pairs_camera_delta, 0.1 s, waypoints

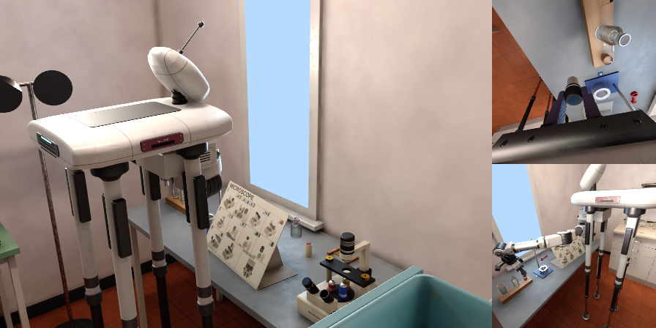R -378 59 2321, 20 97 10, 83 -22 51, 29. Base. Camera 1026, -3 -94 -33

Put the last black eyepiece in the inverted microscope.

position x=+37 y=-49 z=-29 rotation rx=+1.2 ry=+5.8 rz=+0.1 grip=-7 | base forward=+0 left=+0 turn_left=+0.0
